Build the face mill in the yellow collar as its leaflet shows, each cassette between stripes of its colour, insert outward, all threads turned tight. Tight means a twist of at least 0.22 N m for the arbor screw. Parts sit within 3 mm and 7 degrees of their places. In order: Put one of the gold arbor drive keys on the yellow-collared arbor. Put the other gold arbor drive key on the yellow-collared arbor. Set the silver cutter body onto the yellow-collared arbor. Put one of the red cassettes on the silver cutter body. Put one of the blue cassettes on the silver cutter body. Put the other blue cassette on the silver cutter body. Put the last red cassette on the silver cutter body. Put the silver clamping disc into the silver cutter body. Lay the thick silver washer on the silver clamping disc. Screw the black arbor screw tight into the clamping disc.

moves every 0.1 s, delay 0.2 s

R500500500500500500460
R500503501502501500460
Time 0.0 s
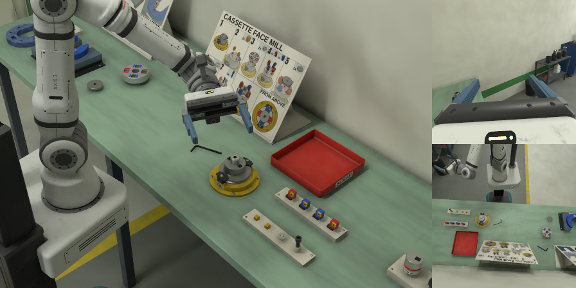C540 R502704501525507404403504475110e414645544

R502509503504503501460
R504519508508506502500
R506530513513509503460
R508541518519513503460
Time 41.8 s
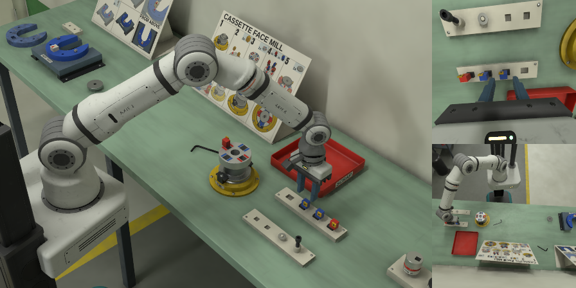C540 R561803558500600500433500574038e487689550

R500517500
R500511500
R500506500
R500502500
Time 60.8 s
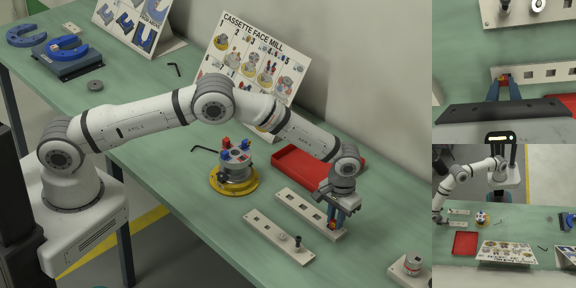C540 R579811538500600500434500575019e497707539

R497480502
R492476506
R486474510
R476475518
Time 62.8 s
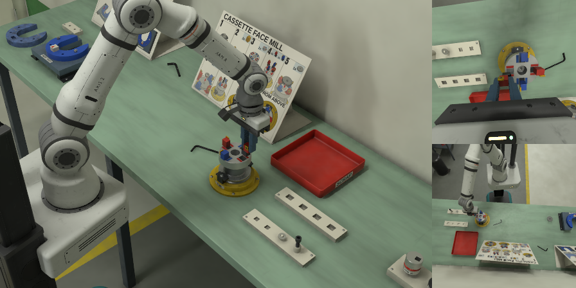C540 R519780582500600500435500576019e454659559

R500502500
hold
hold
hold
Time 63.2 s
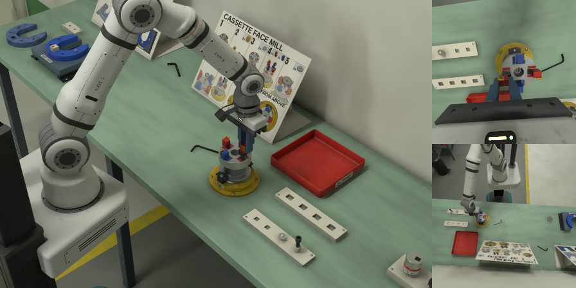C540 R518781583500600500434500576019e454659559

R500502500
R500505500500501500500
R499509500500502500500
R499512499
R500513499
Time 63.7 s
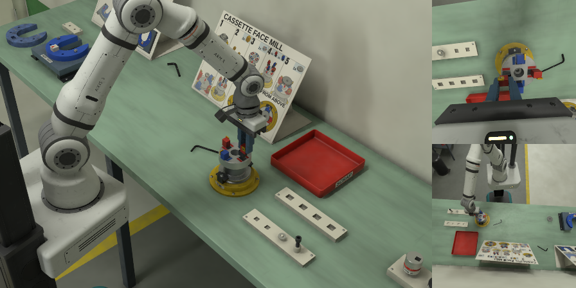C540 R518783583500600500435500576019e455660560

R500513500
R500511500
R500507500
R500503500
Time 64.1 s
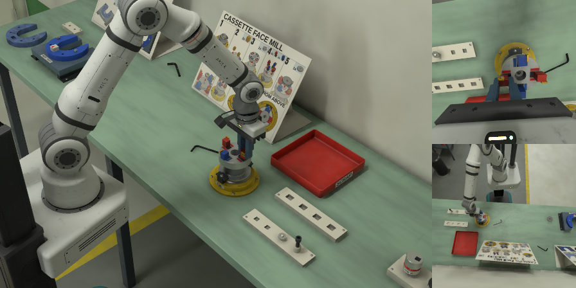C540 R518788583500600500436500577019e458662561

hold
hold
R499503500500500500511
hold
hold
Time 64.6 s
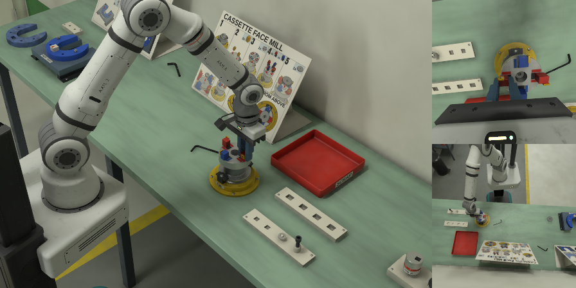C540 R518789583500600500436500577019e459662561

hold
R500497500
R500493500
R500487500
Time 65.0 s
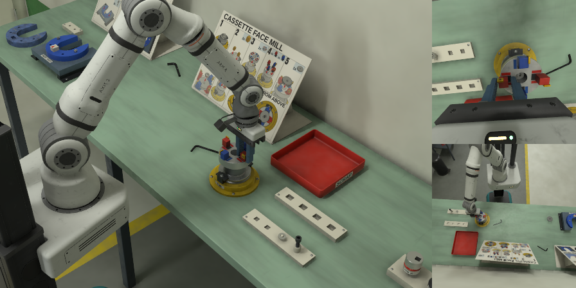C540 R518790583500600500436500577030e459663561

R499481501
R495477506500499500500
R488478513
R479483521500497500540
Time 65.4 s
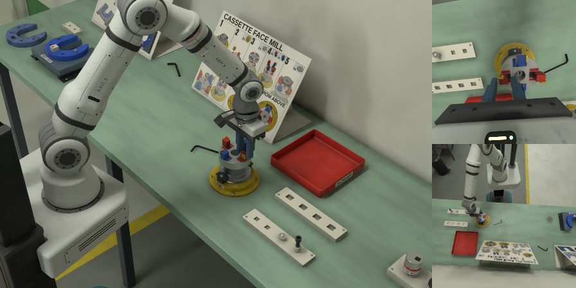C540 R518784583500600500436500577030e454660560

R470490530500496500540
R463496536500495500540
R460500540500495500540
R459502541501495501540
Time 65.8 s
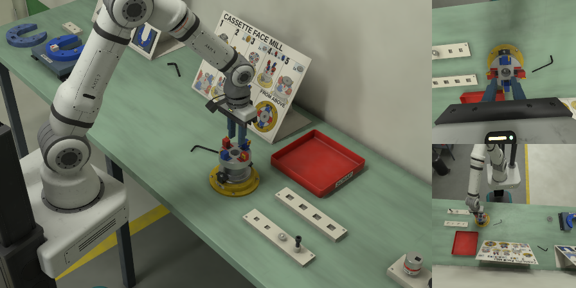C540 R506778594500600499432501573041e446656563

R459503542501495501532
R459504542501495500500
R458506542500494500500
R459507542500494501500
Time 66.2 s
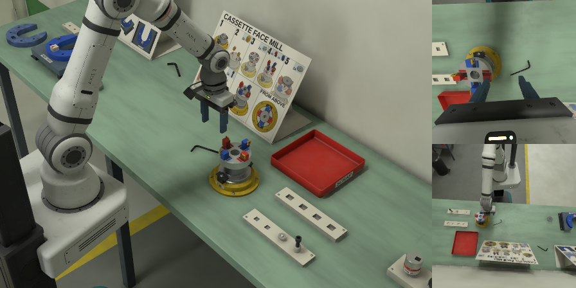C540 R490779611500600500427501568077e439654569

R459509542501495501500
R460509542501495501500
R459508541501495500500
R459508541501494500500
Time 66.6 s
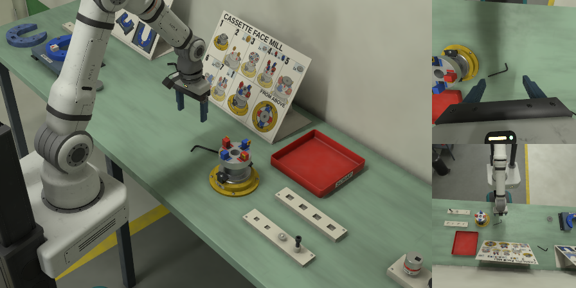C540 R473782627500600499422500562082e433656578

R459508542501494501500
R459508542500495501500
R459508542500495501500
R459509542501495500500
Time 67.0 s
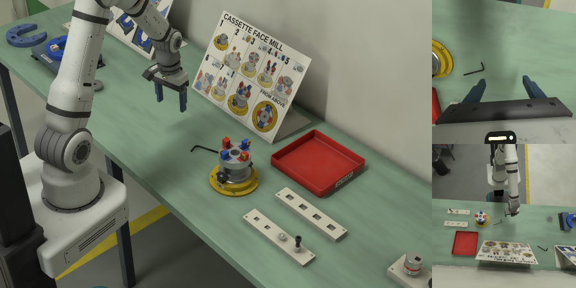C540 R456785644500600499417501556082e428658587

R459509542501494501500
R459508541501494501500
R459508541500495501500
R459508541501495500500
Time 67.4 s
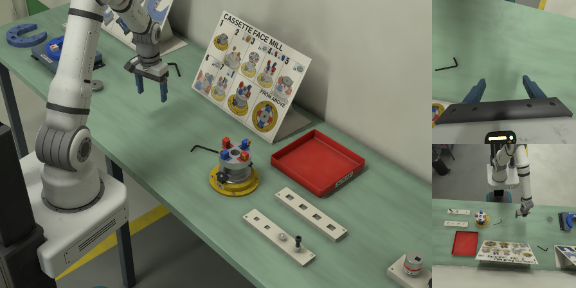C540 R439789660500600499413500549082e421663598

R459508542501495500500
R460508541501495500500
R460508541500495501500
R459508541500494501500
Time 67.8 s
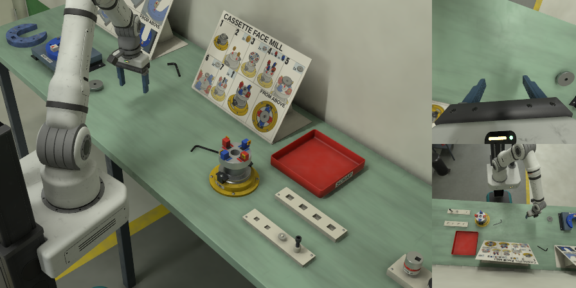C540 R423792677500600500410500543082e414671609

R459508541501494500500
R459508541501495500500
R459508541501495500500
R461509539500495501500
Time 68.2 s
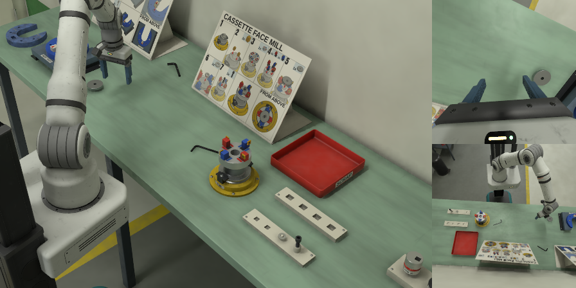C540 R406796693500600500407500536082e406681619

R463510536500495500500
R470511531500496500500
R477512523501497500500
R486512514501498501500
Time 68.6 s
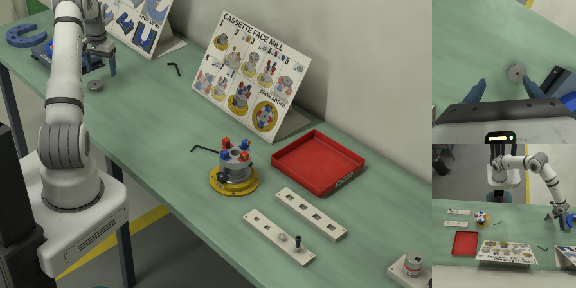C540 R391800708500600499405501530082e398694628

R493509507
R498506503
hold
hold
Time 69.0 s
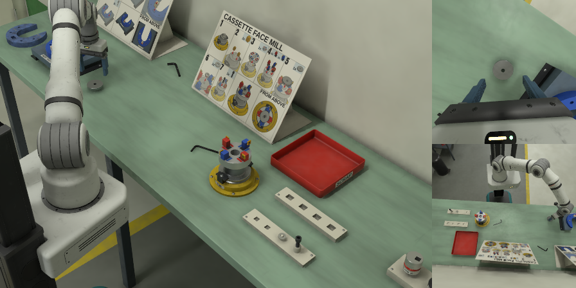C540 R387804712500600500404500528082e396700631

hold
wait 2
R500506497
R500513495
R499521493
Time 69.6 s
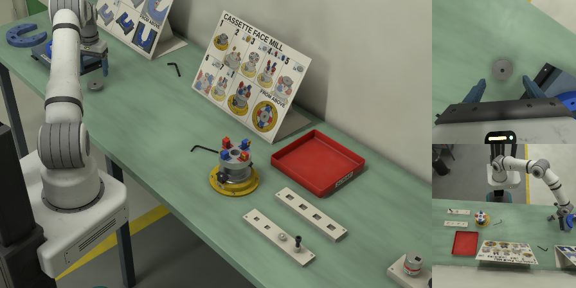C540 R387804712500600500404500528082e396700631

R499524493
R500522494
R500515498
R500506500
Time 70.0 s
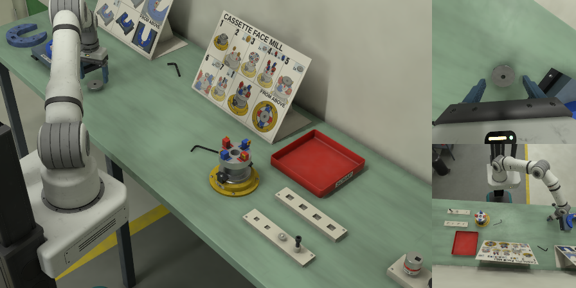C540 R387813709500600500404500528082e396702633

hold
hold
R500500500500500500460
R500500500500500500460
R500500500500500500460
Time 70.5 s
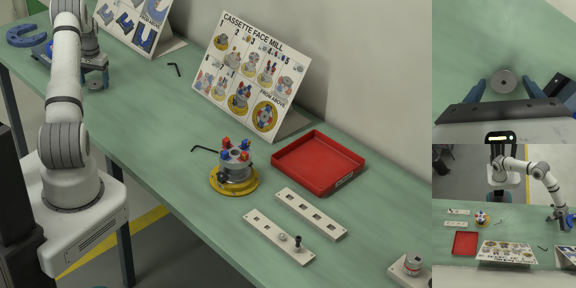C540 R387815709500600500404500528082e396703633

R500500499500500500460
R500500499500500500460
R500500500500500500460
R500500500500500500490
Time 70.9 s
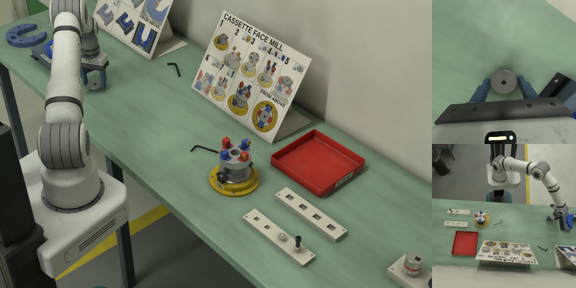C540 R387815709500600500404500528057e396703633

R500500500500500500490
R500500500500500500490
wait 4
R500496500
R501492499
R505487495
R511483489500499500500
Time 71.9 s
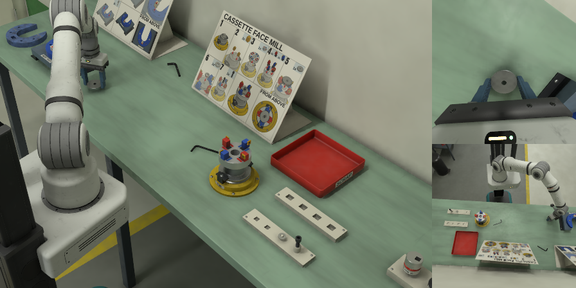C540 R387814709500600500404500528057e396703633

R521480480
R529481472500499500500
R536483464500498500500
R540485460
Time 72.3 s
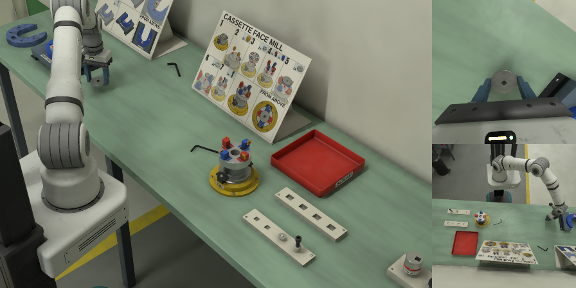C540 R397807700499600500404499527057e400692627

R542486458499498499500
R542486458499498499500
R542486459499498500500
R542486459500498500500
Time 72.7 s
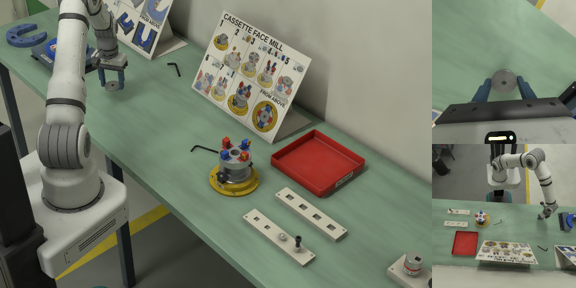C540 R414801684500600500403500524057e409679618

R542487458500498500500
R542487458499498499500
R542486458499498499500
R542486459499498499500
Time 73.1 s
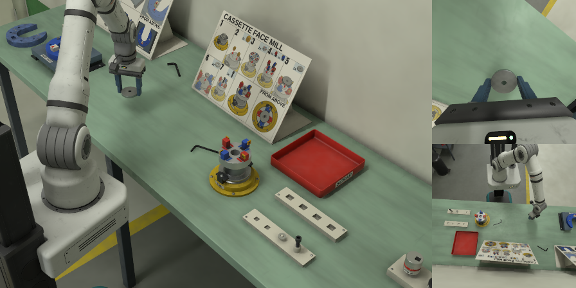C540 R431796667500600500402500521057e418669607

R542486459500498500500
R543487459500498500500
R543487458
R542487458499498499500
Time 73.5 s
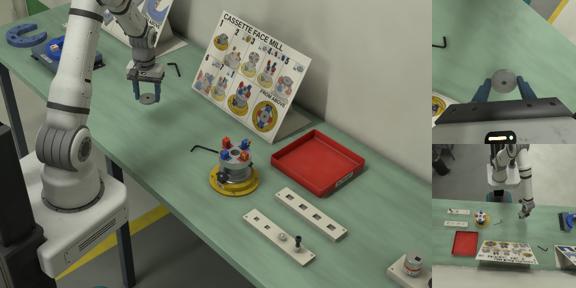C540 R446791652499600501402499519057e425662595

R542486458499498499500
R543486459499498499500
R543486459499498500500
R543486459499498500500
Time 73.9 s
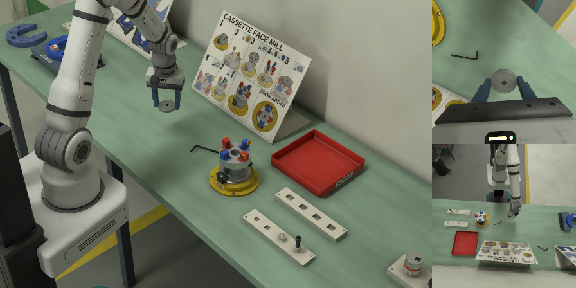C540 R465785634500600500401499516057e431657583

R543486458499498499500
R543487458
R543487458499498499500
R543487458
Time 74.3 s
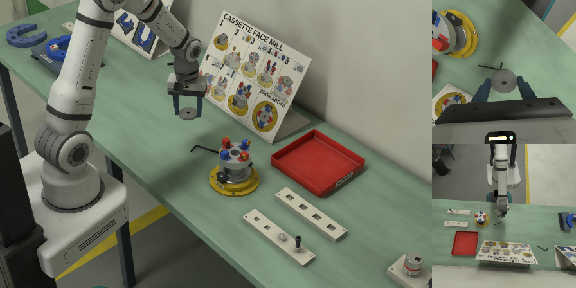C540 R480781619500600500401500514057e436655573

R543489458499498500500
R543491459500498500500
R542495460500498499500
R538499463499498499500
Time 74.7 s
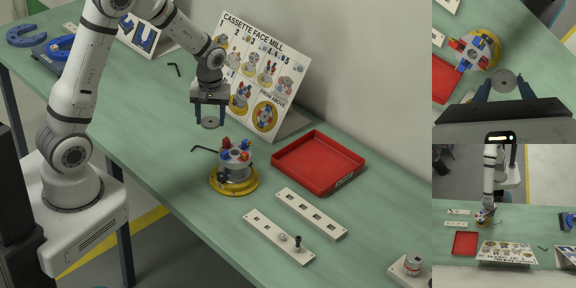C540 R497777602499600500401499511057e441654565

R530504471
R522508480
R513509489
R506507495
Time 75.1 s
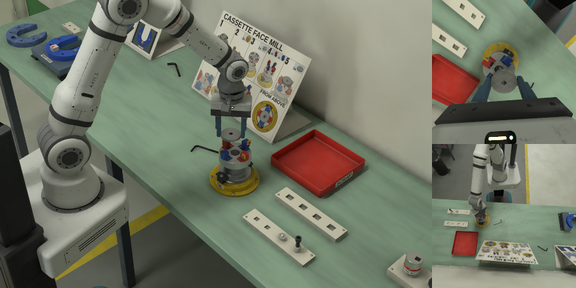C540 R510778590500600500400500509057e448656561

R502503499
hold
hold
hold
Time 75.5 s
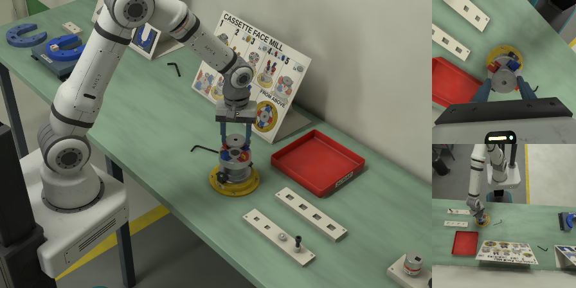C540 R512780589500600500400500509057e450657561

hold
R499502501
R499505501
R499511501
R499514501
R499515501
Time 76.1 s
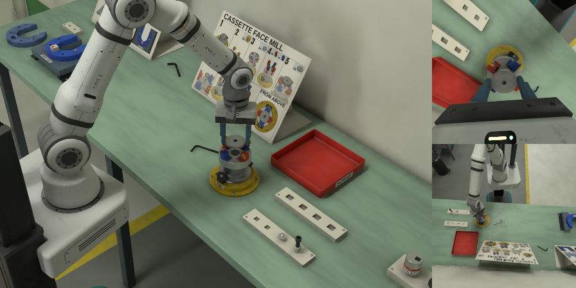C540 R511783589500600500400500509057e451658562

R500514500
R500512499
R500510500
R499507500
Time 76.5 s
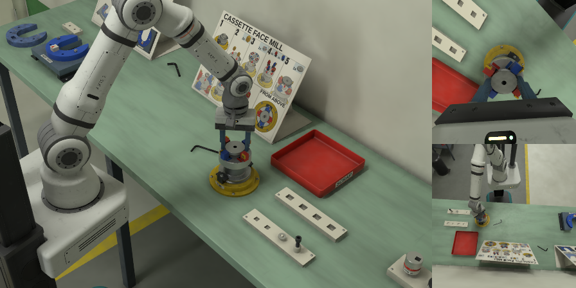C540 R511789589500600500400500509057e454661564

R499505500
hold
hold
R500503500500499500510
R500503500500499500509
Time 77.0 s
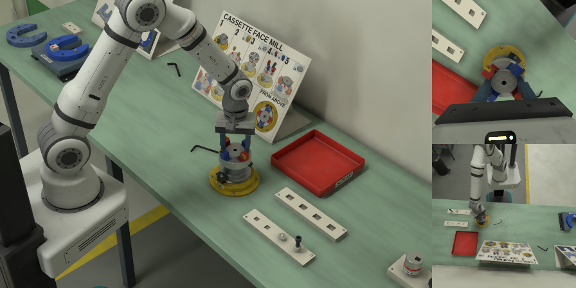C540 R511790589500600500400500509057e456661564

hold
hold
R498499500
R498495500
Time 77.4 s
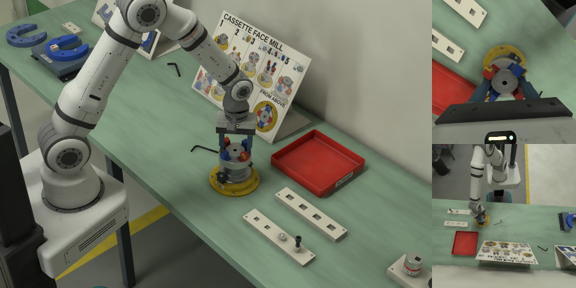C540 R512791589500600500400500508066e456662564

R500488499
R501480498
R504477491497497500500
R507477482494492500500
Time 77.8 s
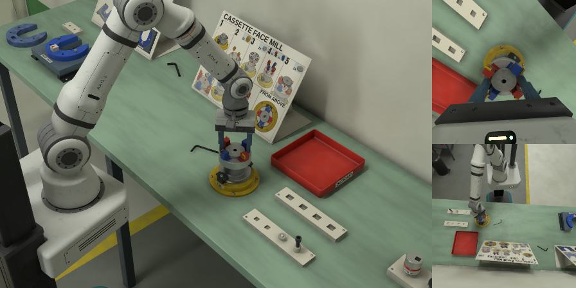C540 R511786589500600500400500508066e453660563

R513484470490487500470
R519493459486483500500
R522505452483480498500
R524514448482478497500
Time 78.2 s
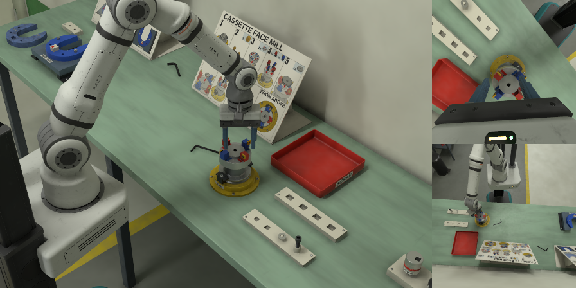C540 R517780576502599484401500488051e452658560

R524519448482477495500
R525522449482477494500
R524522453484478493500
R523520457485480492500
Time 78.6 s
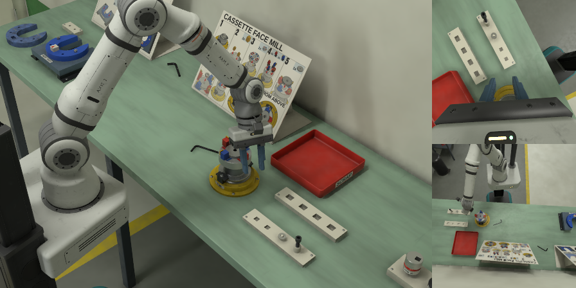C540 R527788555516592464409500458036e459662558

R521518460487482492500
R519517464489483492500
R517517469491485493500
R515517473492487493500
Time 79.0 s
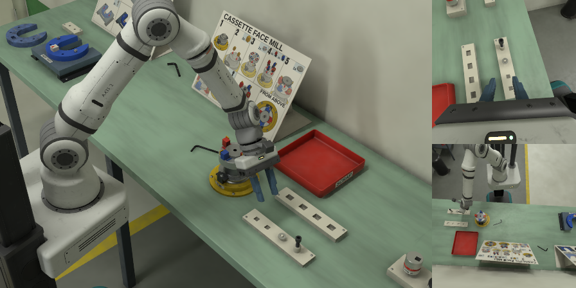C540 R536795539536582456423500436036e466667555

R512516479494489494500
R508516485496492495500
R505514490497495497500
R503511495
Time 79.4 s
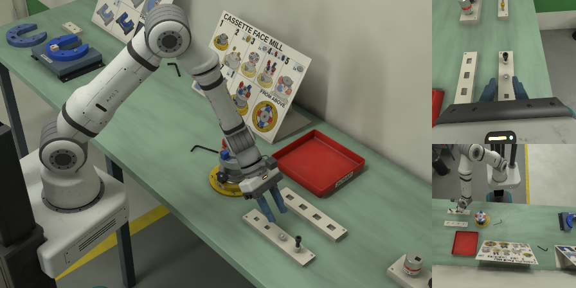C540 R541801531548576456432500427036e473672551

R501507499
hold
hold
hold
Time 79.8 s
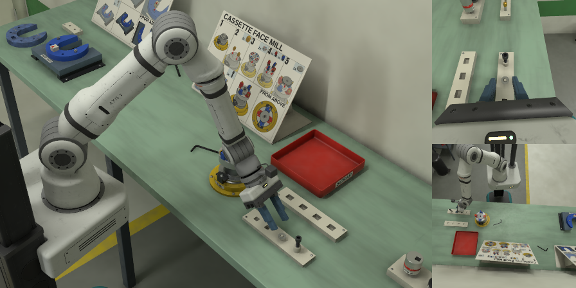C540 R541803530549575455433500426036e475674551

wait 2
R501505498
R502510496
R505516493
R506517492
R506515492
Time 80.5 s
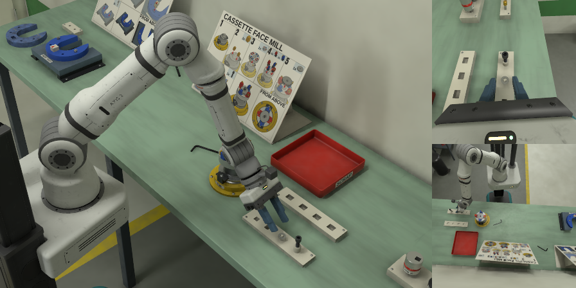C540 R542807529549575455433500426036e478677550

R505509495
R502504498
hold
hold
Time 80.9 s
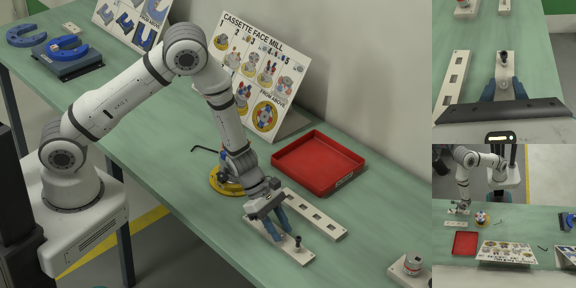C540 R544811527549575455433499426036e481681549

R500500500500500500464
hold
hold
hold
hold
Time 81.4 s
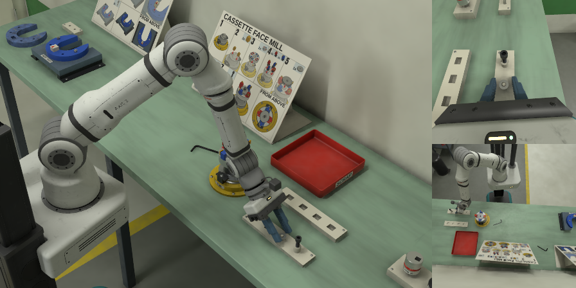C540 R544812527549575455433499426025e481681549

hold
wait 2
R500497499
R500494500
R500489500
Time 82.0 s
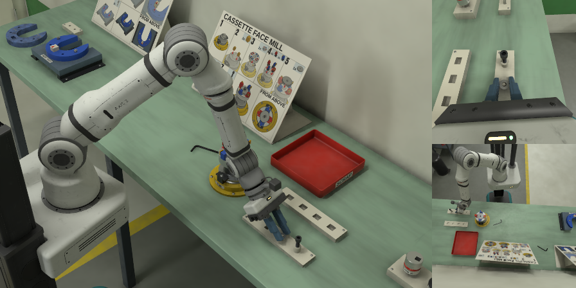C540 R544811527549575455433499426021e481681549

R499485502500499500500
R496481508500498500500
R492477515500495500500
R487473526500492500500
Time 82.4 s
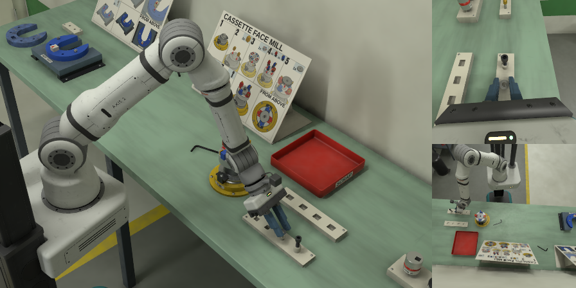C540 R543805529550575456434500424021e477676549

R483472534500490500500
R480472541500488500500
R479472544500487500500
R478473545500486500500
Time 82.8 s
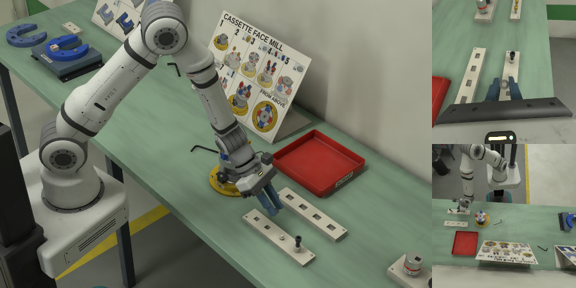C540 R537795541555575463445500417021e466667554

R477474546500486500500
R477476548500486501500
R476477549500486501500
R476481549501485500500
